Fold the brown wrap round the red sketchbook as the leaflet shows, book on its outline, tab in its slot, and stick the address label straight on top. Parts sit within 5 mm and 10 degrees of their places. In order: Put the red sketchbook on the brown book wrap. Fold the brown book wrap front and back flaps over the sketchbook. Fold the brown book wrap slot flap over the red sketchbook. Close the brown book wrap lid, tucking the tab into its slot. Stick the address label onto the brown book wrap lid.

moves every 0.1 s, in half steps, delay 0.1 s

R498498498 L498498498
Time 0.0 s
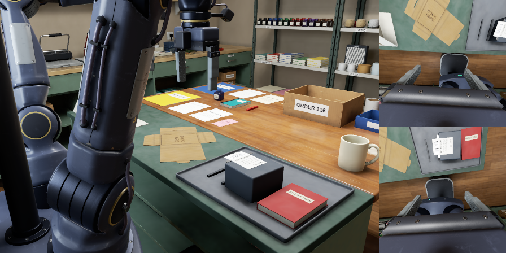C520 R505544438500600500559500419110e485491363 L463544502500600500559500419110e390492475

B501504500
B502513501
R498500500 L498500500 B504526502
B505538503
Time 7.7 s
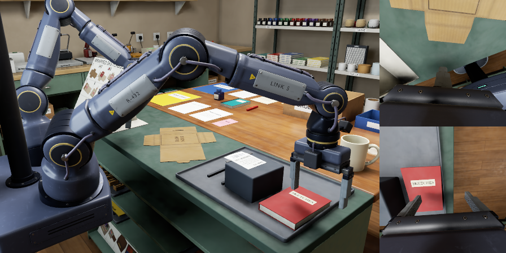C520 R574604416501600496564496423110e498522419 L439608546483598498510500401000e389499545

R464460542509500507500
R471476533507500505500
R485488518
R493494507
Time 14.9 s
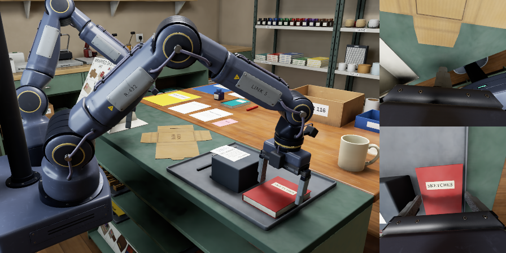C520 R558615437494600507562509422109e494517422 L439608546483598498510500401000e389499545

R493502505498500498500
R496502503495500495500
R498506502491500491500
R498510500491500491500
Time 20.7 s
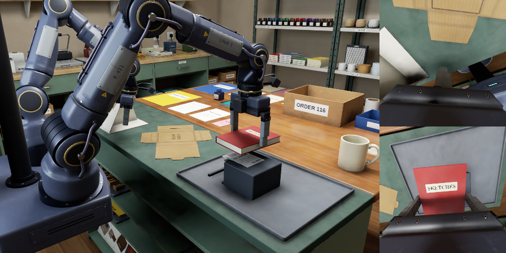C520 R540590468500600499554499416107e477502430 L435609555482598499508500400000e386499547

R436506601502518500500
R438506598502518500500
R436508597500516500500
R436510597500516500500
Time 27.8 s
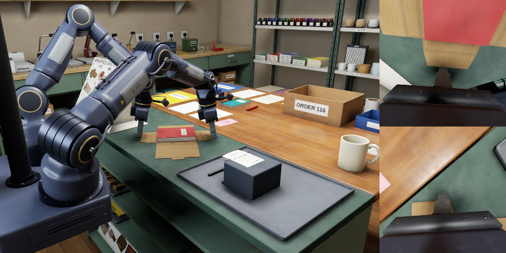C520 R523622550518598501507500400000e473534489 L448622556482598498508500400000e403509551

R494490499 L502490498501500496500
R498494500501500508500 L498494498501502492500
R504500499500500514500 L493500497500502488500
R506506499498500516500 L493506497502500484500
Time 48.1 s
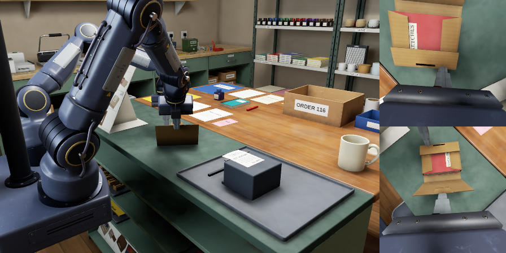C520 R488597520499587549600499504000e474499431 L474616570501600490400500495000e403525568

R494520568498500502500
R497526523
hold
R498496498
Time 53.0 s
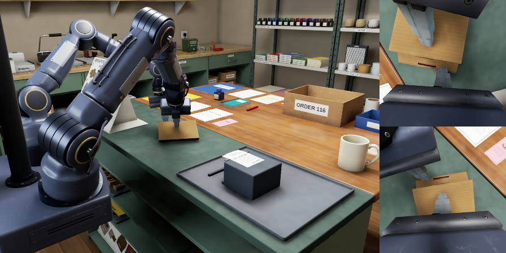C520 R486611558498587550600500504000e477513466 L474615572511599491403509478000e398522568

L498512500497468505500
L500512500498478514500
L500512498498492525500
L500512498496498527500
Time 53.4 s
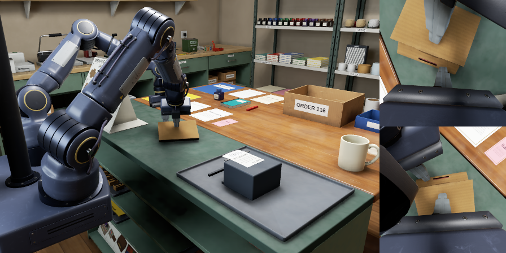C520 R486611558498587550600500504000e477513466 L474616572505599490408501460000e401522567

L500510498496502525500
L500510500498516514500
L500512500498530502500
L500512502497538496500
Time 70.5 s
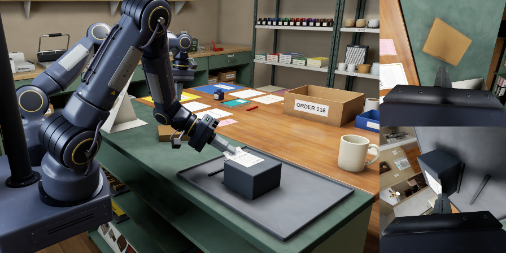C520 R532601469583550476464582544000e476503446 L487589573488599492414486450000e418525556

R505462491 L538474486503482508500
R508448487 L525482488503486506500
R505436491 L509490493
R500430498
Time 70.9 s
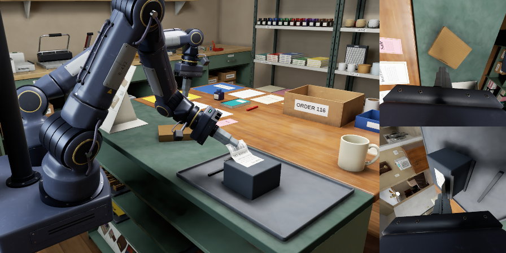C520 R534593466583550476464582544000e473499439 L495585571484598493422483440000e429532550

R497426505 L498500500500500500500
R490430516500498498500 L498500500
R477450548500486500500
R462470585500474500500
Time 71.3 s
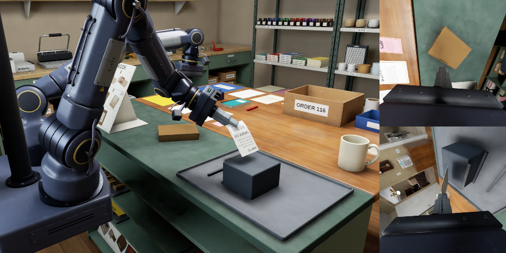C520 R533579469584550478463582544000e465495430 L495585571484598493422483440000e430533550

R453486606500466498500
R450496613500466498500
R450502611500466500500e510508539
R452506608500466500500
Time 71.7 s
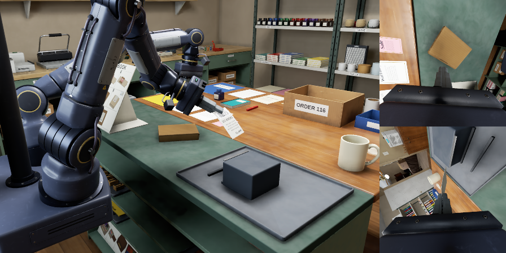C520 R523576491587549498454582534000e463494434 L495585571484598493422483440000e430533550

R452508608502466500500
R448510611502464500500
R448512609500464500500
R448514609500466500500
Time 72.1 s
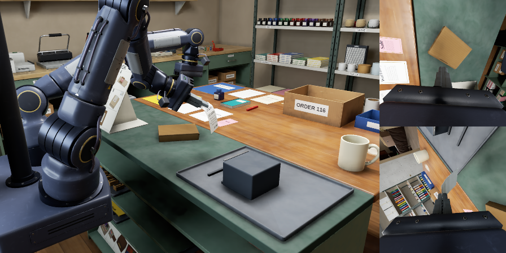C520 R513578514585549520447582521000e465496443 L495585571484598493422483440000e430533550

R450516609500466500500
R448520609500464502500
R449522605502466502500
R450526600502466500500
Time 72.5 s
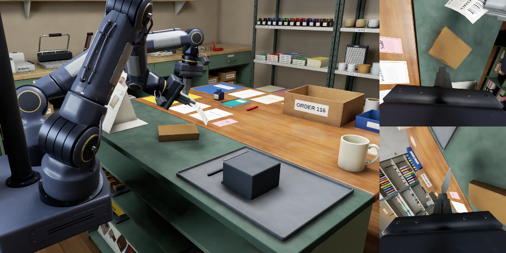C520 R502583538577550540443582507000e465500455 L495585571484598493422483440000e430533550

R455532590500468500500
R463534574500472500500e513534545
R475532550500480500500
R487526524502488500500
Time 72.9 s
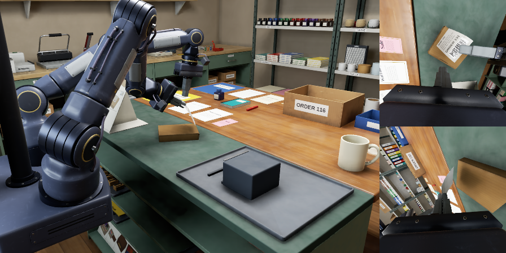C520 R493590556567550555443582495000e466506466 L494585571484598493422483440000e430533550

R493514509502492500500
hold
hold
hold
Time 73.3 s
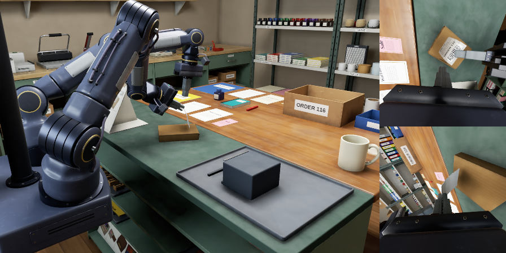C520 R492592558564550559443582493000e467509469 L495585571484598493422483440000e430533550

hold
hold
R495510497 L502512500
R489520496 L507526503
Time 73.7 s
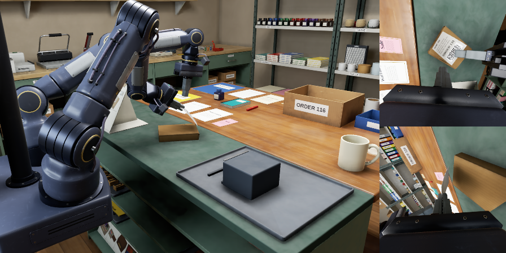C520 R492592558564550559443582493000e467509469 L495585571484598493422483440000e430533550

R477526495 L509542505
R469524495500502500500 L509550503
R463522493 L503556495
R463524493 L498556488
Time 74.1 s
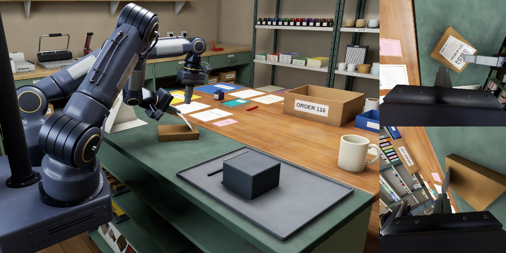C520 R487598557565550558443582493000e466511472 L497594572483598493422482440000e432537550

R469526495 L493550479
R473530496 L487546470
R481530497 L480538463e480484517
R485530496 L476532459e480482515
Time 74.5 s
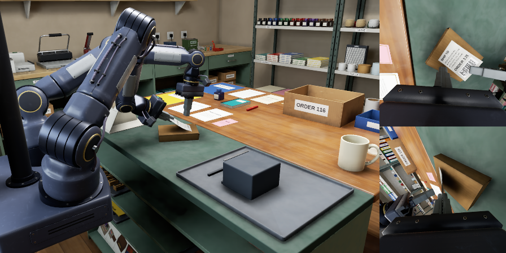C520 R481604556565550558443582493000e464513477 L495606567483598493422482440000e430536552

R488528498 L476524461
R490524498 L478520461
R496512499 L483512470
L489506481
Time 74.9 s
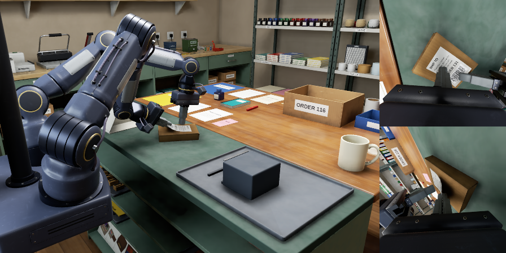C520 R479610556565550558443582493000e464517482 L490611559484598493422483440000e425531554

R500498498 L494510489
L495518495
L498518498
L500514500
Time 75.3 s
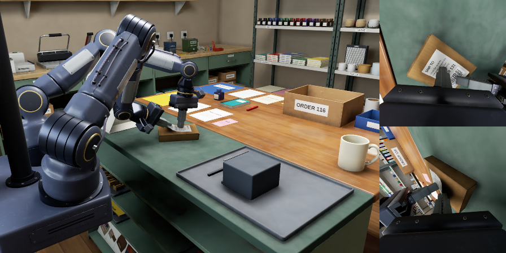C520 R479610556565550558443582493000e464517482 L489614558484598493422483440000e424531555

L500508500
hold
hold
R498498498500500500514
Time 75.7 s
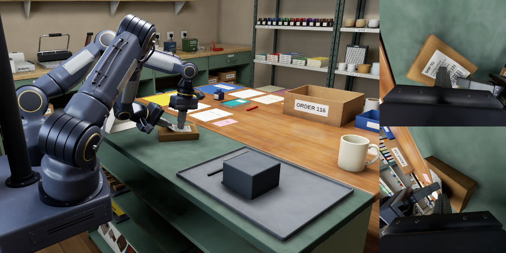C520 R479610556565550558443582493000e464517482 L489615558484598493422483440000e425531555

hold
L500504498500500500500
hold
hold
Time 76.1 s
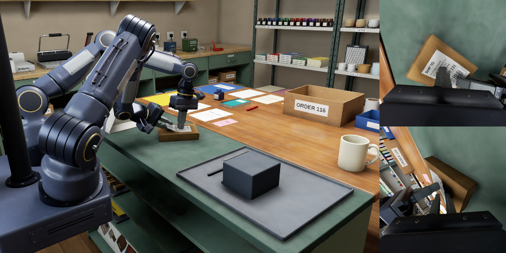C520 R479610556565550558443582493014e464517482 L489615558483598493422482440000e425532555

hold
hold
hold
hold
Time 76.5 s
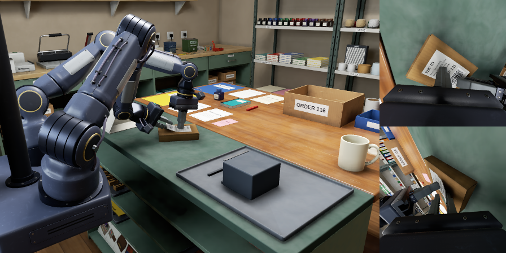C520 R479610556565550558443582493014e463517482 L489615558484598493422482440000e425532555

R491498497
R483494496
R471490496
R462484492e488492500
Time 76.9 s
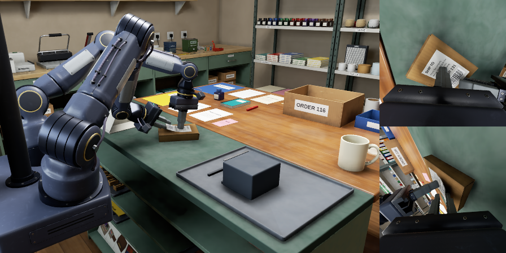C520 R477609556565550558443582493014e463517482 L489615558483598493422482440000e425532555

R451476481e483484492
R443466468e476474485 L498502498
R448460461 L496490499
R461456457 L488476498
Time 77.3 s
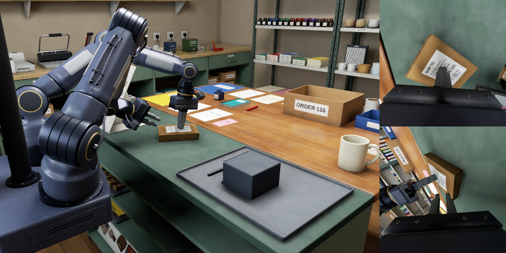C520 R466604551565550558443582493014e459513481 L489614558484598493422482440000e425532555

R473456456 L471468494
R480454450500500500540 L452472493
R487456451500500500540 L446490492
R489456451500500500540 L448506494
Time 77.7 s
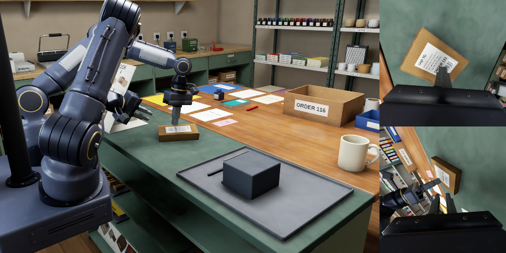C520 R461595542564550558443582493014e455505473 L482609557484598493422483440000e419526556

R491460455500500500540 L465518495
R496464460500500500540 L481524497
R498474470500500500540 L493522497
R499484480500500500540 L498514498
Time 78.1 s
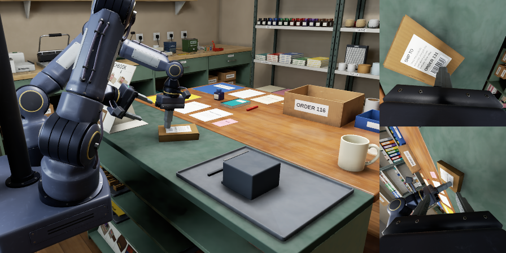C520 R460586533564550558443582493071e455498461 L476614556484598493422482440000e414522557

R498490488500500500531 L500494500
L502472502500500500540
L509450509500500500540
L517436518500500500540
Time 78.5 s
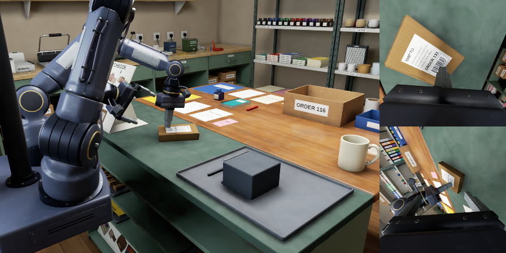C520 R459585531564550558443582493109e455497457 L476611557483598492422482440000e414522557

L522432523500500500540
L522432523500500500540
L519438521500500500540
L515448518500500500540
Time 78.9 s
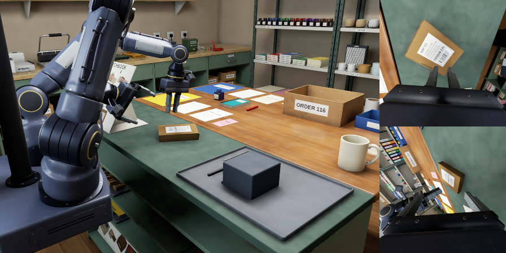C520 R459585531564550558443582493109e454497457 L481597562484598492422482440031e415521556

L512462512500500500540
L507476507500500500540
L502486502502500500540
L500494500502500500529
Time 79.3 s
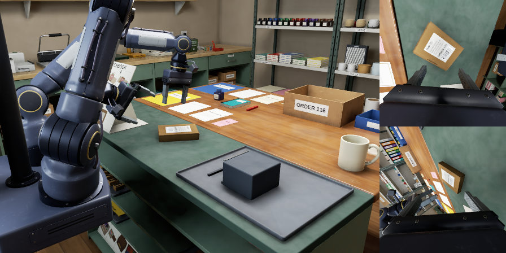C520 R459585531564550558443582493109e454497457 L483590564484598492422482440088e416521554

hold
hold
L498500498
hold
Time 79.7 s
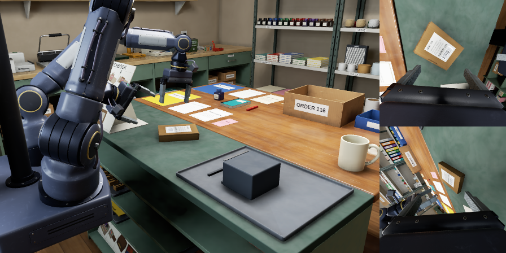C520 R459585531564550558443582493109e454497457 L484589565484598493422483440110e417521554

hold
hold
hold
hold
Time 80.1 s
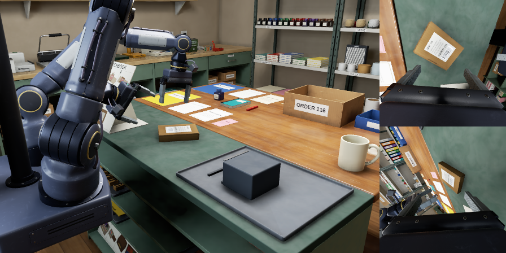C520 R459585531564550558443582493109e454497457 L483589565484598493422483440110e416521554

hold
hold
hold
hold
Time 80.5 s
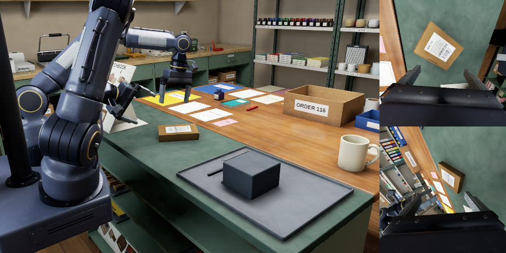C520 R459585531564550558443582493109e454497457 L483589565484598493422483440110e416521554

done
